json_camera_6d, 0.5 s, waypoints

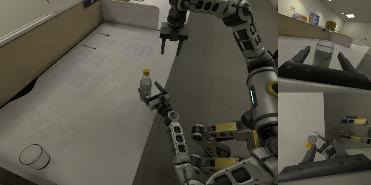R 140 -184 672, -1 65 76, 99 12 -9, 56. L 48 -28 784, -48 -72 50, 88 -36 32, 92. Camera 1442, 1 -66 -75
{"right": {"position": [0.140, -0.184, 0.672], "rotation": [0.149, -0.748, 0.646, 0.989, 0.118, -0.092], "gripper": 0.056}, "left": {"position": [0.048, -0.028, 0.784], "rotation": [0.048, -0.593, -0.804, 0.876, -0.362, 0.319], "gripper": 0.092}}

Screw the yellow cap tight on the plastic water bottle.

{"right": {"position": [0.140, -0.184, 0.672], "rotation": [0.149, -0.749, 0.646, 0.989, 0.118, -0.091], "gripper": 0.056}, "left": {"position": [0.084, 0.019, 0.740], "rotation": [0.048, -0.593, -0.804, 0.876, -0.362, 0.319], "gripper": 0.092}}
